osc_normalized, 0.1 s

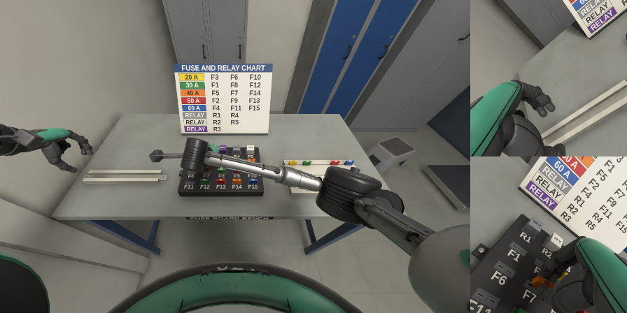R 438 105 79, 2 -1 -100, 100 1 2, 4, tips 15 37 124, 24 56 126, 6 56 125, -10 42 56, -22 41 52. L 385 447 184, 0 0 -100, -100 1 0, 47, tips 15 -15 124, 24 -78 126, 7 -78 125, -10 -40 66, -22 -39 60. Base. Head 0 49. Camera 90 1 555, 64 0 -77, 0 -100 0

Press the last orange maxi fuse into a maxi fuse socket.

[-0.001, 0.002, -0.012, 0.007, 0.000, -0.014, 1.00, 0.000, 0.000, 0.000, 0.000, 0.000, 0.000, 0.000, 0.000, 0.000, 0.000, 0.000, 0.000, 0.000, 0.000, 0.000, 0.000, 0.000, 0.000, 0.000, 0.000, 0.000, 0.01, 0.000, 0.000, 0.000, 0.000, 0.000, 0.000, 0.000, 0.000, 0.000, 0.000, 0.000, 0.000, 0.000, 0.000, 0.000, 0.000, 0.000, 0.000, 0.000, 0.000]
